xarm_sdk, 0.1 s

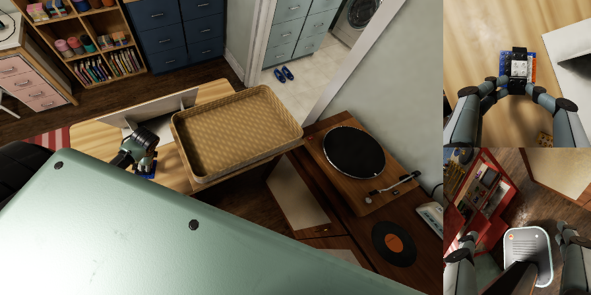R 170 -175 765, 48 34 -81, 0 -92 -39, 126, tips 0 -75 146, 12 74 147, -12 74 147. L 289 449 924, -8 32 -94, 92 38 5, 26, tips 0 22 145, 12 -22 146, -12 -22 146. Base. Camera 110 25 1669, 44 17 -88, 37 -93 0
right.set_servo_cartesian([169.9, -174.8, 764.8, -154.5, -26.2, -12.2])
right.set_gripper_position(850)
right.move_thumb(0.0, -74.9, 145.6)
right.move_index(11.5, 73.7, 146.7)
right.move_middle(-11.5, 73.7, 146.7)
left.set_servo_cartesian([289.3, 449.1, 923.8, 176.7, -19.0, 113.4])
left.set_gripper_position(176)
left.move_thumb(0.0, 21.5, 144.5)
left.move_index(11.5, -21.6, 146.1)
left.move_middle(-11.5, -21.7, 146.1)
base.move(0.0, 0.0, 0.0)

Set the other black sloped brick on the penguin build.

right.set_servo_cartesian([169.9, -174.9, 764.8, -154.5, -26.2, -12.2])
right.move_index(11.5, 73.6, 146.8)
right.move_middle(-11.5, 73.6, 146.8)
left.set_servo_cartesian([291.7, 449.4, 921.1, 176.7, -19.0, 113.4])
left.set_gripper_position(75)
left.move_thumb(0.0, 4.7, 138.5)
left.move_index(11.5, -6.6, 141.1)
left.move_middle(-11.5, -7.9, 141.9)
base.move(0.2, 0.0, 0.0)
